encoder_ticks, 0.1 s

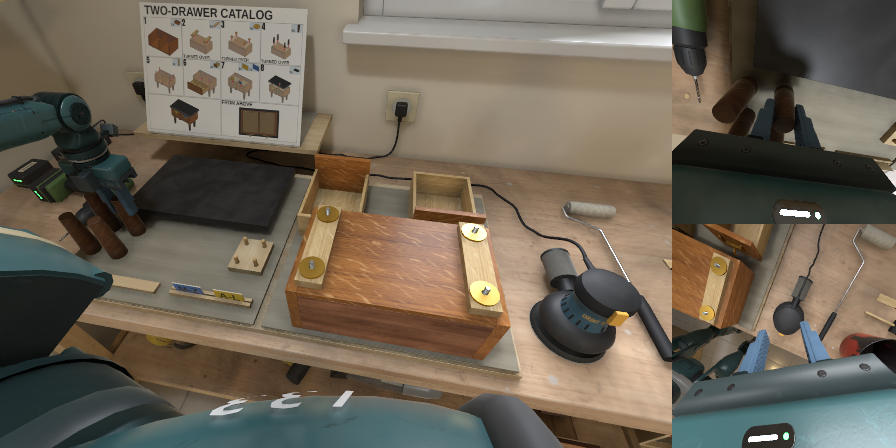R joints 106 49 -90 88 104 -85 -12, 534 -226 311, 18 24 -95, 79 -61 -1, 44. L joints 72 89 -87 70 95 -76 -4, 345 653 100, 0 0 -100, 26 -96 0, 27. Torso joints 491. Base. Head 26 45. Camera 102 36 541, 63 31 -71, 44 -90 0
3249,2605,1023,3053,3229,1081,1917,44,2869,3056,1060,2843,3127,1181,2002,27,491,0,0,2048,2345,2561

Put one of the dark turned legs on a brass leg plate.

3249,2606,1023,3053,3229,1081,1916,44,2881,3063,1075,2852,3117,1156,2007,0,491,0,0,2048,2345,2561
